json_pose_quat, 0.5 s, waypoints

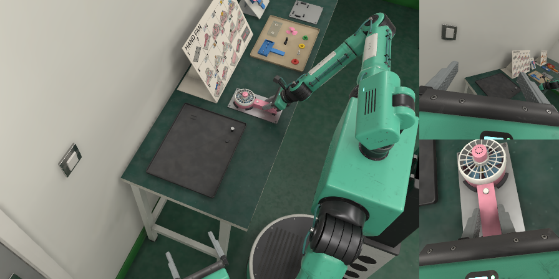R 437 -450 40, 62 -1 -78, -1 -100 1, 31. L 418 416 476, 73 -68 -7, -67 -73 13, 110. Base. Camera 252 718 1526, 20 -50 -84, -92 -38 1
{"right": {"position": [0.437, -0.450, 0.040], "rotation": [0.004, 0.944, -0.003, 0.330], "gripper": 0.031}, "left": {"position": [0.418, 0.416, 0.476], "rotation": [0.291, 0.696, -0.227, 0.616], "gripper": 0.110}, "base": [0.000, 0.000, 0.000]}

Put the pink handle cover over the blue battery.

{"right": {"position": [0.438, -0.450, 0.038], "rotation": [-0.001, 0.943, -0.004, 0.333], "gripper": 0.042}, "left": {"position": [0.417, 0.417, 0.476], "rotation": [0.291, 0.695, -0.227, 0.616]}, "base": [0.000, 0.000, -0.001]}
